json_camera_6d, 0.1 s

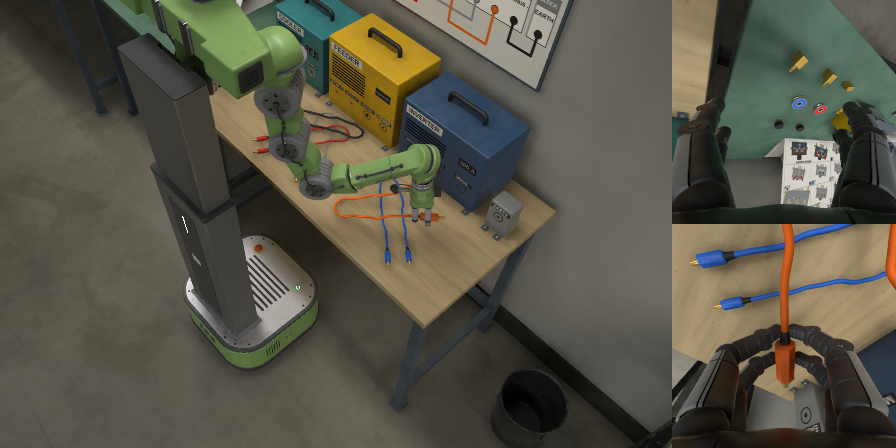R 257 -22 1776, 11 60 80, 12 -80 59, 2, tips 19 -8 145, 18 11 146, -18 17 146, -18 -15 146. L -465 -686 2184, -8 14 99, -92 -39 -1, 126, tips 18 74 147, 18 -74 147, -18 -74 147, -18 74 147. Base. Camera 2337, 1 -59 -81
{"right": {"position": [0.257, -0.022, 1.776], "rotation": [-0.987, -0.036, 0.158, 0.123, -0.801, 0.585], "gripper": 0.002, "thumb": [0.019, -0.008, 0.145], "index": [0.018, 0.011, 0.146], "middle": [-0.018, 0.017, 0.146], "ring": [-0.018, -0.015, 0.146]}, "left": {"position": [-0.465, -0.686, 2.184], "rotation": [-0.387, 0.908, -0.162, -0.919, -0.395, -0.015], "gripper": 0.126, "thumb": [0.018, 0.074, 0.147], "index": [0.018, -0.074, 0.147], "middle": [-0.018, -0.074, 0.147], "ring": [-0.018, 0.074, 0.147]}, "base": [0.000, 0.000, 0.000]}

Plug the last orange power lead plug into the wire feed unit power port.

{"right": {"position": [0.267, -0.074, 1.756], "rotation": [-0.976, 0.110, 0.186, 0.018, -0.817, 0.576], "gripper": 0.000, "thumb": [0.019, 0.021, 0.126], "index": [0.018, -0.031, 0.116], "middle": [-0.018, -0.025, 0.119], "ring": [-0.018, 0.027, 0.117]}, "left": {"position": [-0.466, -0.686, 2.184], "rotation": [-0.387, 0.908, -0.162, -0.919, -0.395, -0.014], "gripper": 0.126, "thumb": [0.018, 0.074, 0.147], "index": [0.018, -0.074, 0.147], "middle": [-0.018, -0.074, 0.147], "ring": [-0.018, 0.074, 0.147]}, "base": [0.000, 0.000, 0.000]}
